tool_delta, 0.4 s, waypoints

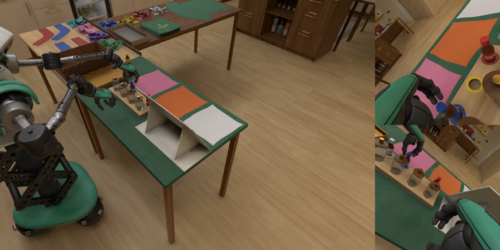R -408 800 971, 1 100 0, 74 -1 67, 31, tips 15 24 124, 24 69 125, 6 70 126, -10 41 66, -21 39 59. L -346 874 1316, 0 100 -1, -95 0 -30, 30, tips 15 -24 125, 24 -70 125, 6 -69 125, -10 -41 66, -21 -39 59. Base. Camera 1792, 1 69 72, 100 -2 0

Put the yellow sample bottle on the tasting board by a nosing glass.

R500500500500500500501t500499500m500501500r500500500l500500500 L499503449t500501500i500500500m500500500r500500500l500500499 B500500500
